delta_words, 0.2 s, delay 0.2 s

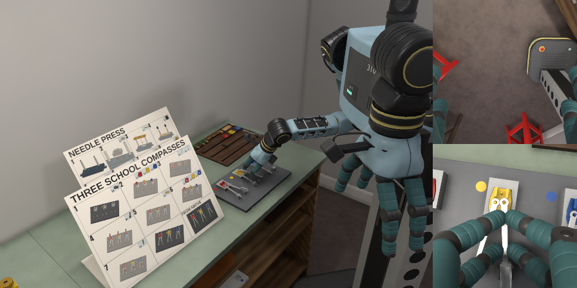R 91 758 1096, -42 87 28, 54 -1 84, 0, tips 18 -6 130, 19 7 130, -19 9 131, -19 -9 131. L 209 346 386, 0 100 0, -17 0 99, 112, tips 19 66 131, 19 -66 131, -19 -66 131, -19 66 131. Base. Camera 814, -2 51 86, 100 5 0

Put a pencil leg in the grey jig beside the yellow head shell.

R down 6 tipaway 0t500503499i500496498m500494498r500505498 L right 0 tipaway 0 B500500500
